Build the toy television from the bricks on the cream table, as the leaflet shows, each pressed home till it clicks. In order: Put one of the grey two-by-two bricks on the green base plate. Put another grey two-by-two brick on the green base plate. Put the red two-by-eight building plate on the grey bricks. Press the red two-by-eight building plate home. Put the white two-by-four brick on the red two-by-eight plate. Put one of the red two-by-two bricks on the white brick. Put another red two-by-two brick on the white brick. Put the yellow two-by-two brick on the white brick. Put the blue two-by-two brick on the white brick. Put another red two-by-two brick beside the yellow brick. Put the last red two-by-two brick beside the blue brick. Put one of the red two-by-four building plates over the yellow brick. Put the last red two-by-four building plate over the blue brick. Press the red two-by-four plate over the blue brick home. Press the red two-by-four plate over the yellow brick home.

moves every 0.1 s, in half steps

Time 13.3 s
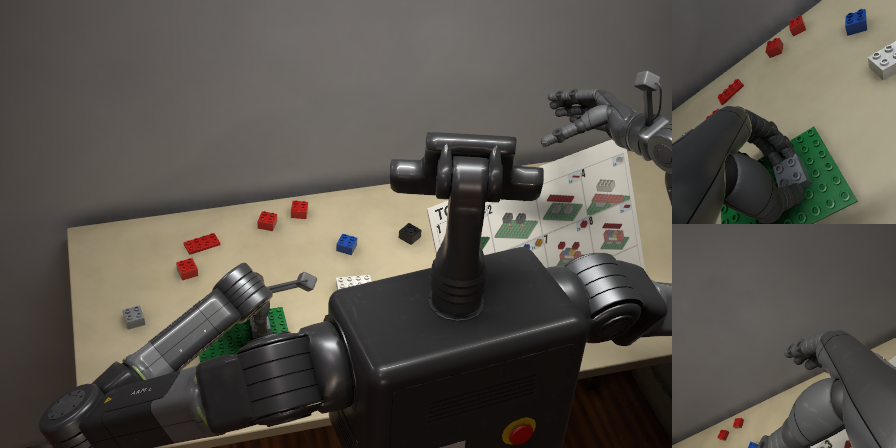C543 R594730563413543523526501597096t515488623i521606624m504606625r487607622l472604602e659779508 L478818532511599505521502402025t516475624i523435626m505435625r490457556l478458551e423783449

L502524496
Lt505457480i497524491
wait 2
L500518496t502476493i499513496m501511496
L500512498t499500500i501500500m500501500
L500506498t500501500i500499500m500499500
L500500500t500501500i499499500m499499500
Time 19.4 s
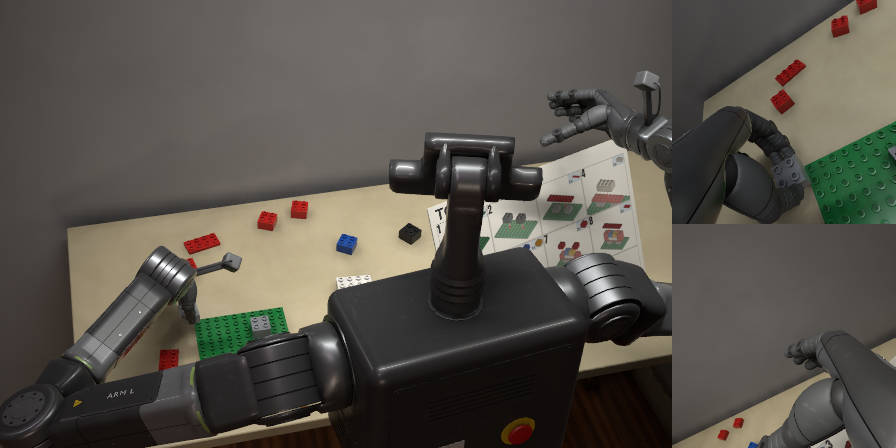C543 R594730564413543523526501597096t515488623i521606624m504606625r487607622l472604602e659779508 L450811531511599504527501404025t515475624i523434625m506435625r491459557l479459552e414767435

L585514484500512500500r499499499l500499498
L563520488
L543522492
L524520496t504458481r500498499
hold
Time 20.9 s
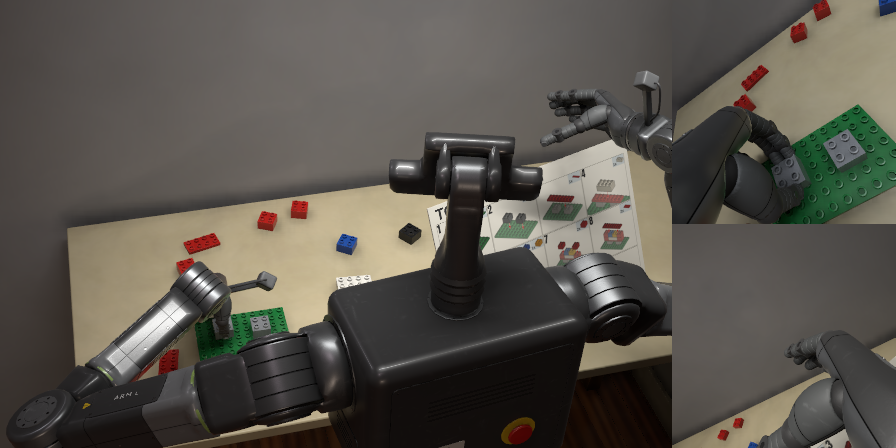C543 R594730564413543523526501597096t515488623i521606624m504606625r487607622l472604602e659779508 L462816529511599503520501402025t515475624i523434625m506435625r490457556l478458551e417773438

L500506498
hold
L500504500
L500504500
L500506500t503458481
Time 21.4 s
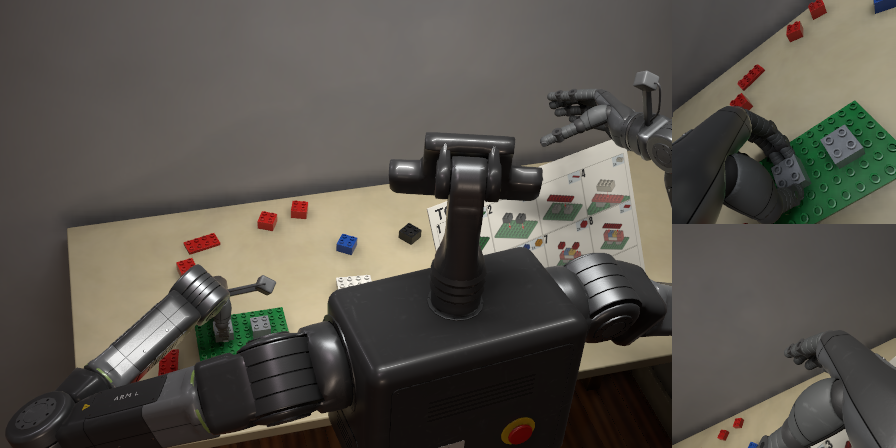C543 R594730564413543523526501597096t515488623i521606624m504606625r487607622l472604602e659779508 L462817528511599503518501402025t515475624i523434625m506435625r490457556l478458551e417773437

L500510498
L500518498
L502526496
L502530496
L502532496t505458480m499521490
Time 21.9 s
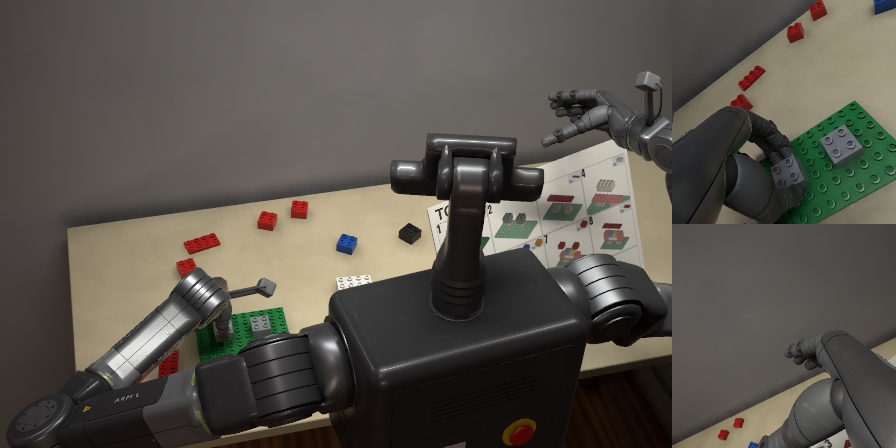C543 R594729563413543523526500597096t515488623i521606624m504606625r487607622l472604602e659779508 L462818529511599504519502402025t515475624i522435625m506435625r490457556l478458551e417773437

R496500504
hold
hold
L500520496
L500510496
L500502498
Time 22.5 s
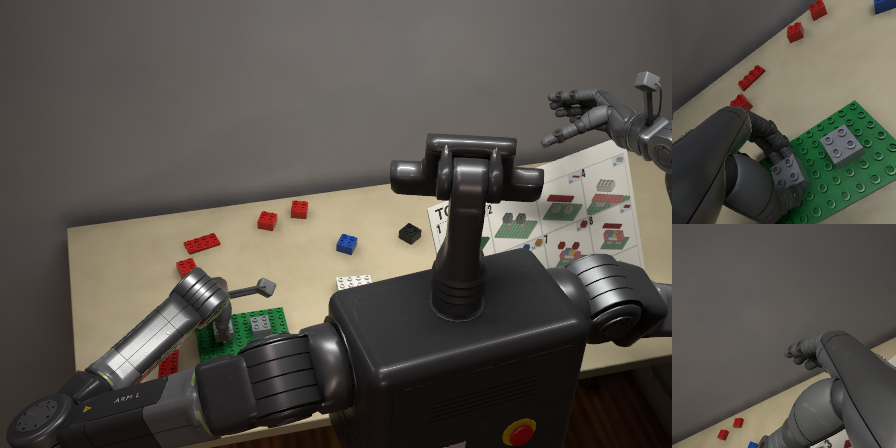C543 R594730564413543523526501597096t515488623i521606624m504606625r487607622l472604602e659780508 L462818529511599504519502402025t515475624i522435624m506436624r490457556l478458551e417773437

L500494498
L500492498
L500494500
hold
hold
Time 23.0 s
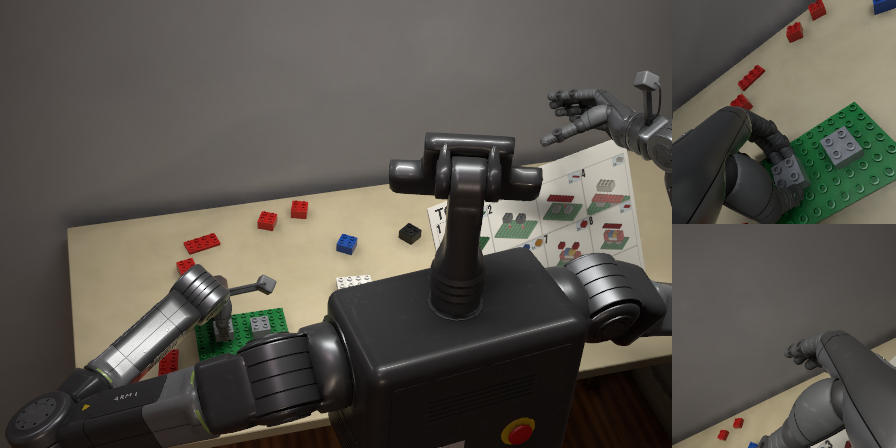C543 R594730564413543523526501597096t515488623i521606624m504606625r487607622l472604602e660779508 L462817528511599503518501402025t515475624i522435625m506435625r490457556l478458551e417773437

hold
L498500500502500500500
L498500500504498502500
L500502498
L500504498
L500504500
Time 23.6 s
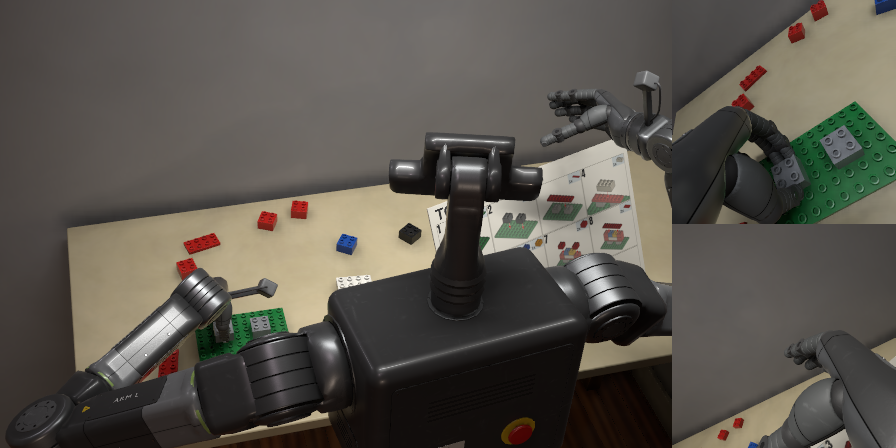C543 R594730564413543523526501597096t515488623i521606624m504606625r487607622l472604602e659779508 L462818528510599505519503402025t515475624i522435625m506435625r490457556l478458551e417773437

L498506500
L500510500
L500516498
L500524498
L500528496
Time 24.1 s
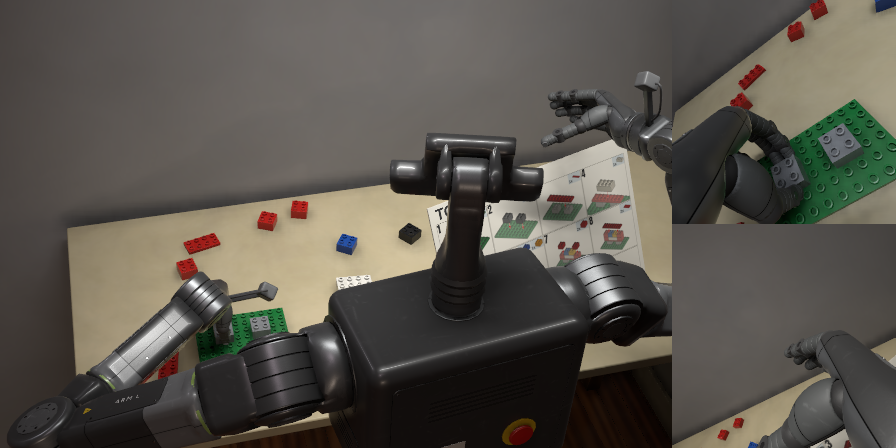C543 R594730563413543523526501597096t515488623i521606624m504606625r487607622l472604602e659779508 L462819528510599506519504402025t515475624i522435625m506436624r490457556l478458551e417774436

L500524496
L500524496498500498500
hold
hold
L500518498t503467488i499516495m499516493
L500512498t501488497i500505498m500506498
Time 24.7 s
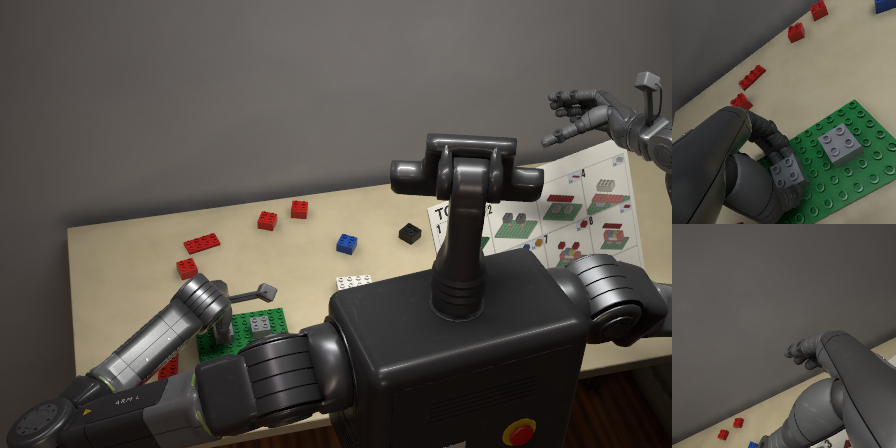C543 R594730563413543523526501597096t515488623i521606624m504606625r487607622l472604602e659780508 L462819528511599506519504402025t515475624i523435625m506435624r490457556l478458551e417774436

L498506500t500501500i500499500m500499500
L498502500t500501500i499499500
Lt500501500i499498500m500499500
L500498500t500501500i500498500m500498500
L500488500t500505499i500494500m500494500r500501501l500501501e496490502
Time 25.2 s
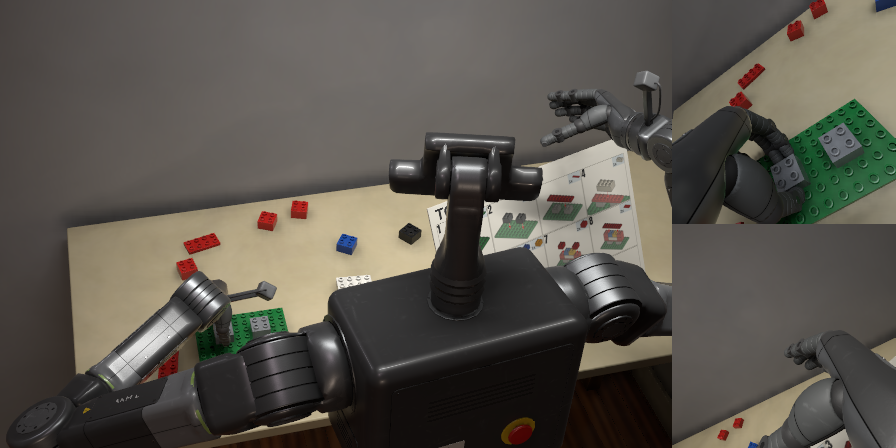C543 R594730564413543523526501597096t515488623i521606624m504606625r487607622l472604602e659779508 L462819528511599505519503402032t515479624i522431625m506432625r490457556l478458551e417774436

L500476500t500510500i501489501m500487501r500501502l501503503e492484505
L498468500i501489501m500488501r500502506l500501504
L498472498t500505500i501494500r500501504l500501503
L498480500t500501501m500498500l500500505
Lr500502503
